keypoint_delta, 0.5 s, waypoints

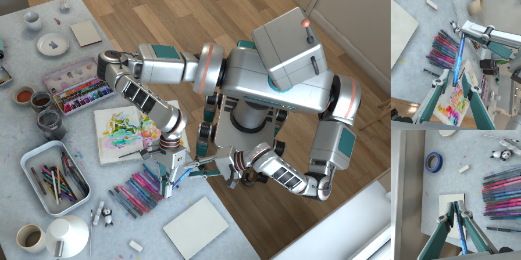R 48 1114 390, 1 83 -56, -69 41 60, 10. L 135 1122 474, -78 62 5, -53 -70 47, 31. Camera 1318, 11 86 49, 99 -13 0

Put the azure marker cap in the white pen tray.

R498500498493504505506496493 L500500500516522486483478515
